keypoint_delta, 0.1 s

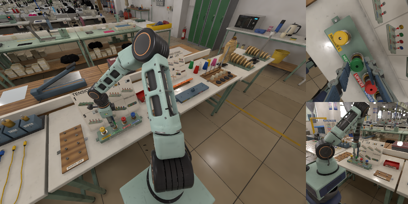R -276 624 416, 0 100 1, -33 -1 94, 39. Base. Camera 725, 0 71 70, 100 0 0

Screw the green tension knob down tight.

R500500500525500517475500483 B500500500
